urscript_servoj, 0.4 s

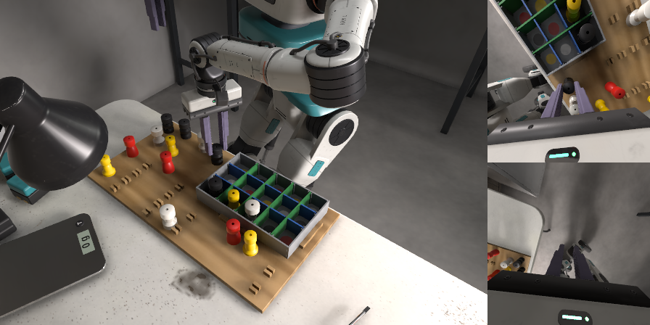R joints 89 69 -72 133 -78 103 -58, 318 -269 210, 0 0 -100, -84 -54 0, 24. L joints 89 48 -103 125 81 -79 -14, 354 177 64, 0 0 -100, 100 -3 0, 29. Torso joints 308. Base. Camera 637 827 669, -36 -64 -68, -87 49 -1
servoj([1.5527, 1.2101, -1.2490, 2.3175, -1.3614, 1.7977, -1.0114]) # right
rq_move(208) # right
servoj([1.5473, 0.8412, -1.8010, 2.1757, 1.4159, -1.3799, -0.2490]) # left
rq_move(197) # left
set_torso([0.308])
set_base([0.000, 0.000, 0.0000])

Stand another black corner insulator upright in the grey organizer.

servoj([1.6197, 0.8562, -1.7353, 2.1999, 1.5237, -1.4519, -0.2565]) # left
rq_move(254) # left
set_base([0.000, 0.000, 0.0001])
